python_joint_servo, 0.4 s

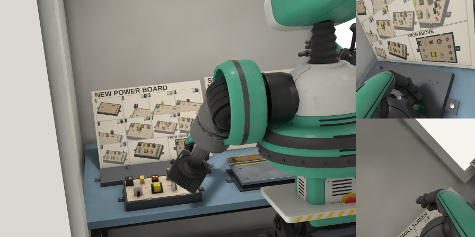R joints 19 17 5 133 33 -55 80, 528 -167 1207, 56 82 -5, 82 -56 11, 96, tips 15 -12 123, 21 106 124, 4 106 125, -13 107 122, -28 104 102. L joints 36 19 -34 91 -5 -100 76, 556 206 839, 0 0 -100, -63 -78 0, 25, tips 15 -27 125, 24 -67 125, 6 -67 125, -10 -40 66, -22 -39 59. Torso joints 275. Base. Camera -989 482 1505, 94 -13 -31, -16 -99 -6
right.servo_j([0.337, 0.288, 0.091, 2.330, 0.583, -0.958, 1.392])
right.gripper.move(0.096)
right.move_thumb(0.015, -0.012, 0.123)
right.move_index(0.021, 0.106, 0.124)
right.move_middle(0.004, 0.106, 0.125)
right.move_ring(-0.013, 0.107, 0.122)
right.move_little(-0.028, 0.104, 0.102)
left.servo_j([0.629, 0.327, -0.590, 1.585, -0.091, -1.740, 1.324])
left.gripper.move(0.025)
left.move_thumb(0.015, -0.027, 0.125)
left.move_index(0.024, -0.067, 0.125)
left.move_middle(0.006, -0.067, 0.125)
left.move_ring(-0.010, -0.040, 0.066)
left.move_little(-0.022, -0.039, 0.059)
torso.move(0.275)
base.move(0.000, 0.000, 0.000)

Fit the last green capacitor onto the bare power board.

left.gripper.move(0.008)
left.move_thumb(0.015, -0.037, 0.125)
left.move_index(0.024, -0.057, 0.126)
left.move_middle(0.007, -0.058, 0.125)
left.move_ring(-0.010, -0.040, 0.065)
left.move_little(-0.021, -0.039, 0.059)
